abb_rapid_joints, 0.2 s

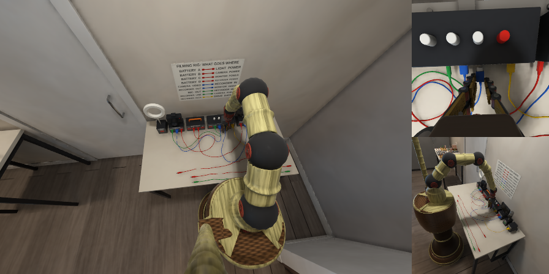R joints 4 41 37 75 0 25 -5, 642 -46 55, 2 0 -100, 1 -100 0, 20. Torso joints 378. Base. Head -6 61. Camera 48 183 1051, 48 -5 -88, -11 -99 0
MoveAbsJ [4.4,40.9,36.7,75.2,0.0,25.4,-4.7], vmax, fine, tool0;
g_MoveTo 19.7;
Set_torso [377.8];
Set_base [0.0,0.0,0.0];
Set_head [-6.2,61.0];

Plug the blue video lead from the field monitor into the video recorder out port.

MoveAbsJ [4.3,41.5,36.5,74.5,-0.2,25.4,-4.6], vmax, fine, tool0;
g_MoveTo 0.0;
